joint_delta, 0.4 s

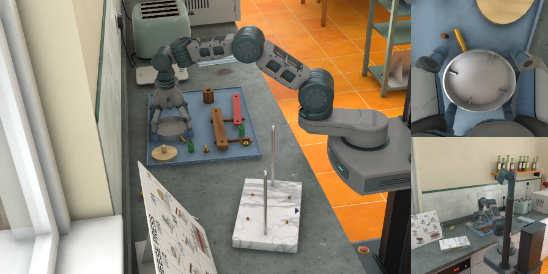R joints 24 -4 47 61 0 71 25, 678 -246 939, 0 0 -100, 69 -72 0, 160, tips 0 -90 157, 90 0 157, 0 90 157, -90 0 157. Torso joints 595. Base. Camera 767 1416 1927, -11 -84 -53, -99 16 -6

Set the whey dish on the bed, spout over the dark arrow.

R500500499504500496500478t500512500i488500500m500488500r512500500 B500500500
